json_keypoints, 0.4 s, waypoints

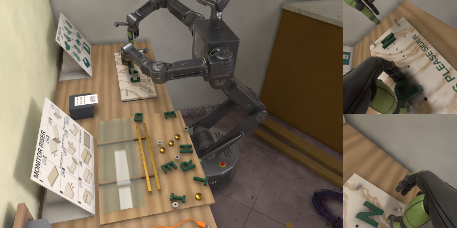R 438 -402 109, -1 0 -100, 0 -100 0, 50, tips 15 14 124, 24 79 125, 6 79 125, -10 40 66, -22 39 59. L 468 -184 33, -1 1 -100, 0 100 1, 47, tips 16 -14 124, 24 -77 125, 7 -76 125, -10 -42 57, -22 -41 51. Base. Camera 562 1364 984, -17 -74 -65, -98 21 1
{"right": {"points": [438.4, -402.3, 229.0, 437.6, -366.9, 109.1, 437.7, -436.9, 108.9], "thumb": [15.4, 14.4, 124.3], "index": [23.8, 79.2, 125.2], "middle": [6.2, 79.4, 125.4], "ring": [-9.7, 40.4, 66.2], "little": [-21.5, 39.4, 59.3]}, "left": {"points": [468.4, -184.4, 153.2, 467.6, -149.8, 33.5, 467.8, -217.3, 33.0], "thumb": [15.8, -14.3, 124.5], "index": [23.7, -77.3, 125.0], "middle": [6.7, -76.3, 125.0], "ring": [-9.8, -42.3, 56.7], "little": [-22.1, -41.0, 51.3]}, "base": [0.0, 0.0, 0.000]}

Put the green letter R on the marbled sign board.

{"right": {"points": [438.4, -402.3, 228.9, 437.7, -367.3, 109.0, 437.7, -436.7, 108.9], "thumb": [15.4, 13.9, 124.3], "index": [24.0, 79.6, 125.0], "middle": [6.1, 79.5, 125.4], "ring": [-9.7, 40.4, 65.5], "little": [-21.4, 39.4, 59.3]}, "left": {"points": [467.7, -183.4, 182.9, 466.9, -147.6, 63.2, 467.2, -217.5, 62.7], "thumb": [14.7, -14.0, 124.5], "index": [23.7, -79.1, 125.0], "middle": [5.8, -79.6, 125.0], "ring": [-9.7, -41.1, 65.4], "little": [-21.4, -40.2, 58.2]}}
